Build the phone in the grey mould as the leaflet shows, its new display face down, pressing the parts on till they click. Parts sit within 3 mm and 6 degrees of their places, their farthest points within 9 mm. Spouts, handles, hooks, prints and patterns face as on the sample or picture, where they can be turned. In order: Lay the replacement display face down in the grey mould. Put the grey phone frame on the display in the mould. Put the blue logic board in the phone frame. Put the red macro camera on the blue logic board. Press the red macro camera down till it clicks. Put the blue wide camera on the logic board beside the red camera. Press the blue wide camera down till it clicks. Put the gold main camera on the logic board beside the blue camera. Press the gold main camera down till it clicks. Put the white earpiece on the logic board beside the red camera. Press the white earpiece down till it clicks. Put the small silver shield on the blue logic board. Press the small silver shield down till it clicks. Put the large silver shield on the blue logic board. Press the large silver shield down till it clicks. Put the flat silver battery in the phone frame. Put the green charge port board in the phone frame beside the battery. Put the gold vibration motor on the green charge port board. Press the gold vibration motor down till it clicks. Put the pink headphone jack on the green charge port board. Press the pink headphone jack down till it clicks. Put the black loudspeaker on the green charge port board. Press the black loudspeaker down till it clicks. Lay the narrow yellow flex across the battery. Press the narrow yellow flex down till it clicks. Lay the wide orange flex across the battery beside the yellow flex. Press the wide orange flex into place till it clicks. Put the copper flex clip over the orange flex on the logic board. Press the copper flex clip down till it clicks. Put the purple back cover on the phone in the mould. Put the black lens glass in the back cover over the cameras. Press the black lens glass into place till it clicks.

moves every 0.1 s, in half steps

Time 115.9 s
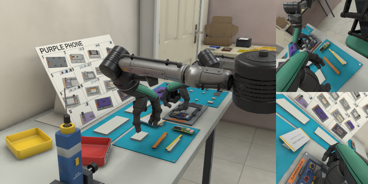C518 R537595495499600502412498548014t519525610i518566608m506543574r490540566l479539559e631559528 L508583435499600500434500425049t515485624i523421625m506421625r490460566l478461560e557532373

R514494494t499503496
Rt499502497
hold
hold
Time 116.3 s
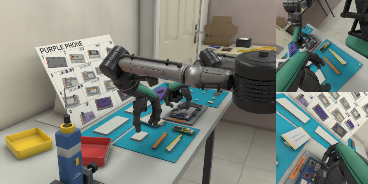C518 R538594495500600502412499548012t518528607i518566608m506543574r490540566l479539559e631559528 L508583435499600500434500425049t515485624i523421625m506421625r490460566l478461560e557532372

R506490508500492500500t500502500i500497500
R514478523500484500500t500503498i500496498
R527472548500472500500t501513494i502487493m500500498r500501498l500500499
R541472569498464499500t500502500i500499500m500501500r500500501l500500501 L501500503
